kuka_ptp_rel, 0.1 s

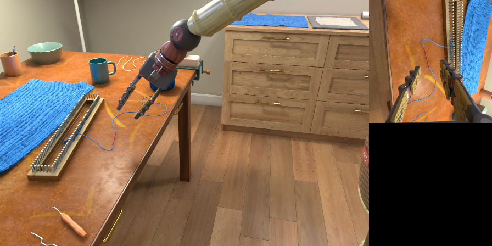R joints 6 24 86 13 22 20 60, 852 -52 117, 60 6 -79, 79 8 61, 45. Torso joints 269. Camera 482 753 567, 21 -84 -50, -97 -24 -2

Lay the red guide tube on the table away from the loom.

PTP_REL {A1 0.01, A2 -0.15, A3 0.05, A4 0.08, A5 -0.01, A6 0.02, A7 0.01}
